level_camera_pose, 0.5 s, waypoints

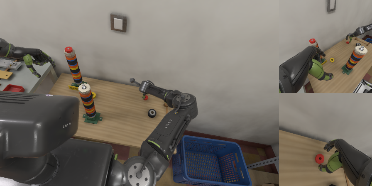R 155 819 615, -1 100 1, 52 0 85, 59, tips 15 10 124, 23 84 125, 6 84 125, -10 40 66, -21 39 60. L -380 531 500, 44 87 -22, -45 0 -89, 48, tips 15 -4 125, 15 -90 126, 6 -43 74, -10 -41 66, -22 -39 59. Base. Camera 868, 10 79 60, 99 -13 0
R539705404499600501552500585059t500500500i500500500m500500500r500500500l500500500 L405633375544587478455500411048t500500500i500500500m500500500r500500500l500500500 B500500500

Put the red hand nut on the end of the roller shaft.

R539707404500600500553500585049t500505500i500495500m500495500 L405633375544587478455500411047i500499500m500500499l501500500
